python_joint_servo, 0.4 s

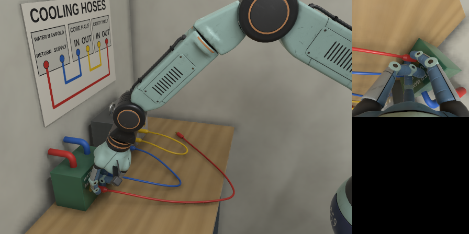R joints 1 47 81 -8 21 14, 670 -29 61, 40 -6 -92, 91 -13 40, 17, tips 0 23 116, 12 0 150, -14 0 150. Torso joints 280. Base. Camera 401 604 565, 10 -90 -41, -99 -11 0
arm.servo_j([0.022, 0.820, 1.415, -0.146, 0.369, 0.243])
arm.gripper.move(0.017)
arm.move_thumb(0.000, 0.023, 0.116)
arm.move_index(0.012, 0.000, 0.150)
arm.move_middle(-0.014, 0.000, 0.150)
torso.move(0.280)
base.move(0.000, 0.000, 0.000)

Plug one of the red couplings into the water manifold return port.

arm.servo_j([0.025, 0.824, 1.406, -0.141, 0.371, 0.236])
arm.gripper.move(0.002)
arm.move_index(0.001, 0.002, 0.146)
arm.move_middle(-0.002, 0.001, 0.146)
